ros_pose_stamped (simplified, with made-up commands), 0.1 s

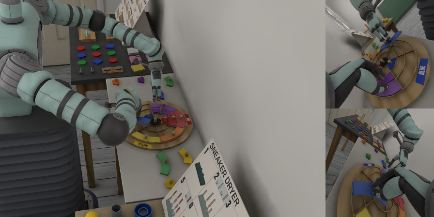R 409 -28 72, 2 10 -99, 51 86 10, 5, tips 13 30 104, 21 47 105, 5 49 105. L 512 96 67, 0 -1 -100, -3 100 -1, 18, tips 12 -24 104, 20 -55 105, 5 -55 105. Base. Camera 244 -1246 1051, 17 78 -61, 98 -20 3
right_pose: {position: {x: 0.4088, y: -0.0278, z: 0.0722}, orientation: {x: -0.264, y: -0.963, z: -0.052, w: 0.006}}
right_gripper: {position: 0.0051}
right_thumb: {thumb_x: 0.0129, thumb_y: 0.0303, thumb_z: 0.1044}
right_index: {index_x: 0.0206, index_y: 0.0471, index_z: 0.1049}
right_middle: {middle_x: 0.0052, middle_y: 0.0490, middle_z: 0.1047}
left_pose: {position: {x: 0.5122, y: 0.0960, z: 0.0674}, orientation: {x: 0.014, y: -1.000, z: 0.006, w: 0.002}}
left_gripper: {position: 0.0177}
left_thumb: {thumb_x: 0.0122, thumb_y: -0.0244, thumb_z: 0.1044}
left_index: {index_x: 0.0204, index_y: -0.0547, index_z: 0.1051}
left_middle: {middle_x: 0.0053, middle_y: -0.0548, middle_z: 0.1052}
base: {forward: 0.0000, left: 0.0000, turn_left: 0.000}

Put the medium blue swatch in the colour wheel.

right_pose: {position: {x: 0.4201, y: 0.0180, z: 0.0735}, orientation: {x: -0.123, y: -0.990, z: -0.069, w: 0.019}}
right_gripper: {position: 0.0000}
right_thumb: {thumb_x: 0.0137, thumb_y: 0.0343, thumb_z: 0.1032}
right_index: {index_x: 0.0200, index_y: 0.0447, index_z: 0.1041}
right_middle: {middle_x: 0.0050, middle_y: 0.0473, middle_z: 0.1043}
left_pose: {position: {x: 0.5281, y: 0.1379, z: 0.0669}, orientation: {x: 0.041, y: -0.999, z: 0.002, w: 0.003}}
left_gripper: {position: 0.0175}
left_thumb: {thumb_x: 0.0123, thumb_y: -0.0242, thumb_z: 0.1044}
left_index: {index_x: 0.0204, index_y: -0.0539, index_z: 0.1052}
left_middle: {middle_x: 0.0053, middle_y: -0.0540, middle_z: 0.1052}
base: {forward: 0.0000, left: 0.0001, turn_left: 0.000}
